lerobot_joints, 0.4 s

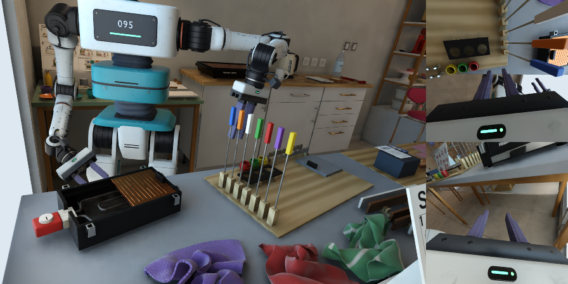R joints -27 12 -11 95 -93 45 -74, 298 -33 676, 42 82 -39, 71 -56 -43, 50. L joints 89 103 -94 129 -84 78 62, 296 388 923, 8 -20 -98, 61 -77 20, 29. Torso joints 372. Base. Camera 1137 244 1241, -92 8 -38, 4 99 11
{"right_j1.pos": -26.9, "right_j2.pos": 12.5, "right_j3.pos": -11.4, "right_j4.pos": 95.0, "right_j5.pos": -93.3, "right_j6.pos": 45.3, "right_j7.pos": -73.7, "right_grip.pos": 39, "left_j1.pos": 89.2, "left_j2.pos": 103.5, "left_j3.pos": -93.8, "left_j4.pos": 128.6, "left_j5.pos": -84.1, "left_j6.pos": 77.7, "left_j7.pos": 61.9, "left_grip.pos": 23, "t1.pos": 372.0, "forward.pos": 0.0, "left.pos": 0.0, "turn_left.pos": 0.0}

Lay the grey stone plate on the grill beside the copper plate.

{"right_j1.pos": -26.7, "right_j2.pos": 12.4, "right_j3.pos": -11.5, "right_j4.pos": 94.4, "right_j5.pos": -93.0, "right_j6.pos": 45.3, "right_j7.pos": -74.3, "right_grip.pos": 39, "left_j1.pos": 91.5, "left_j2.pos": 113.1, "left_j3.pos": -100.1, "left_j4.pos": 121.1, "left_j5.pos": -90.0, "left_j6.pos": 74.9, "left_j7.pos": 45.9, "left_grip.pos": 23, "t1.pos": 374.7, "forward.pos": 0.0, "left.pos": 0.0, "turn_left.pos": 0.0}
